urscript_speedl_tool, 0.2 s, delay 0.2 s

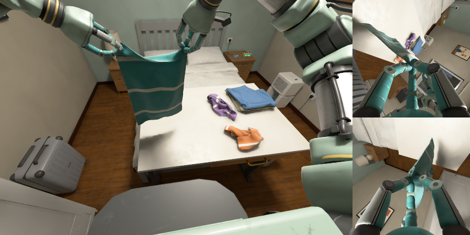R 31 178 503, -32 85 42, -36 30 -88, 0, tips 0 -6 146, 9 7 147, -6 2 146. L -199 177 468, 56 68 47, -14 -48 87, 0, tips 0 7 148, -2 -7 143, -8 -2 147. Base. Head -8 48. Camera 1540, 0 75 67, 100 0 0

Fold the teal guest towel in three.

speedl(in_tool([-0.016, -0.086, 0.075, 0.17, -0.09, -0.06]), a=5) # right
rq_move(189) # right
set_thumb([0.000, 0.000, 0.000]) # right
set_index([0.000, 0.000, 0.000]) # right
set_middle([0.000, 0.000, 0.000]) # right
speedl(in_tool([0.048, 0.085, 0.067, -0.13, 0.06, 0.13]), a=5) # left
rq_move(183) # left
set_thumb([0.000, 0.000, 0.000]) # left
set_index([0.000, 0.000, 0.000]) # left
set_middle([0.000, 0.000, 0.000]) # left
set_base([0.000, 0.000, 0.00])
set_head([0.00, 0.00])
